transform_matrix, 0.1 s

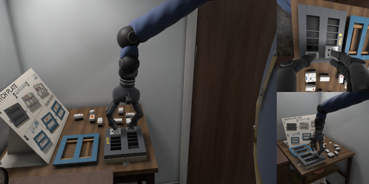R 643 -352 78, 12 7 -99, 84 53 14, 47, tips 0 -35 176, 15 34 178, -15 35 178. Base. Camera 194 372 567, 42 -82 -38, -89 -45 -3
matrix: -0.536 0.835 0.122 0.643 0.844 0.532 0.066 -0.352 -0.009 0.138 -0.990 0.078; gripper: 0.047; thumb: 0.000 -0.035 0.176; index: 0.015 0.034 0.178; middle: -0.015 0.035 0.178
base: 0.000 0.000 0.000

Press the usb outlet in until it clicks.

matrix: -0.536 0.834 0.132 0.644 0.844 0.531 0.076 -0.350 -0.007 0.152 -0.988 0.067; gripper: 0.048; thumb: 0.000 -0.035 0.177; index: 0.015 0.033 0.178; middle: -0.015 0.034 0.178
